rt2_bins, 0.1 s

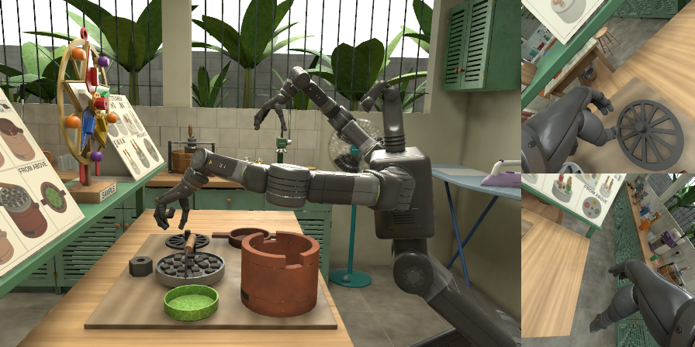R 518 -201 354, 0 0 -100, 100 0 0, 96, tips 15 -12 123, 21 106 124, 4 106 125, -13 107 122, -28 104 102. L 673 305 80, 0 0 -100, -98 -20 0, 30, tips 15 -24 124, 24 -70 125, 6 -70 126, -10 -40 66, -21 -39 59. Base. Camera 104 1332 442, 28 -95 -17, -96 -29 3

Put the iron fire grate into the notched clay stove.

0 128 128 128 128 128 128 0 128 128 128 128 128 128 128 128 128 128 128 128 128 128 128 126 125 132 128 128 128 174 128 128 128 128 128 128 128 128 128 128 128 128 128 128 128 128 128 128
